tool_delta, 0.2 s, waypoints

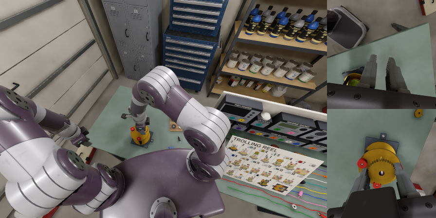R -122 700 309, 0 100 0, 4 0 -100, 50. L -410 655 211, 0 100 0, -67 0 74, 22. Base. Camera 896, 0 84 54, 100 0 0

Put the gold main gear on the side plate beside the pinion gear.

R500501503500500500490 L500500500500500500500 B500500500
